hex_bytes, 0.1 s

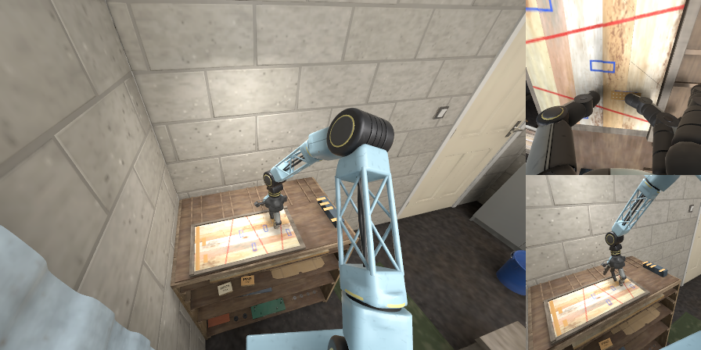R 59 834 682, 1 100 -7, -25 8 97, 42, tips 0 -35 176, 30 124 157, 0 30 177, -30 125 157. Base. Camera 886, 0 61 79, 100 0 0

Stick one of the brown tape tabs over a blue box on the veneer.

7FF8057C57C5800800A94800800800800800800800800800800800800800800800
